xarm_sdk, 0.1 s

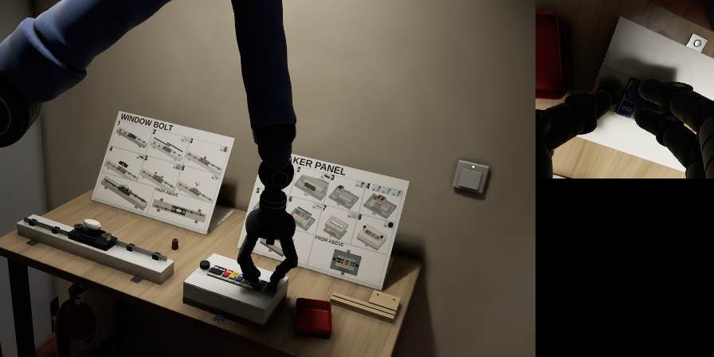R 120 -780 105, 1 0 -100, 20 98 0, 23, tips 0 -23 177, 15 22 178, -15 21 178. Base. Camera -966 -582 829, 90 -15 -40, -12 -99 9
arm.set_servo_cartesian([119.9, -780.0, 104.8, -179.9, 0.6, 168.7])
arm.set_gripper_position(126)
arm.move_thumb(0.0, -23.4, 176.9)
arm.move_index(15.2, 22.1, 178.3)
arm.move_middle(-15.2, 21.2, 178.5)
base.move(0.0, 0.0, 0.0)

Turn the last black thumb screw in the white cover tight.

arm.set_servo_cartesian([111.7, -780.0, 104.3, -179.6, 0.5, 192.4])
arm.set_gripper_position(125)
arm.move_thumb(0.0, -23.7, 177.2)
arm.move_index(15.2, 22.0, 178.4)
arm.move_middle(-15.2, 21.1, 178.5)
